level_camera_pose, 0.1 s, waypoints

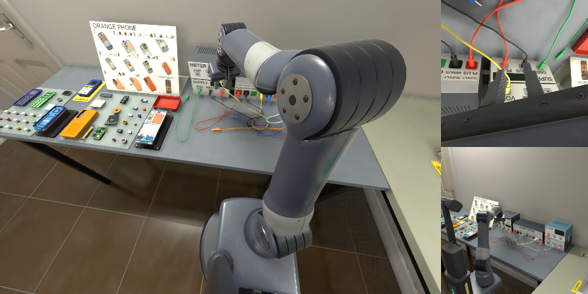R 0 384 557, -15 90 40, -94 0 -35, 29. Base. Camera 1355, 0 84 54, 100 0 0
R500596389485590540406500465029 B500500500

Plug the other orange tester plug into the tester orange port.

R500602376467591526436500423029
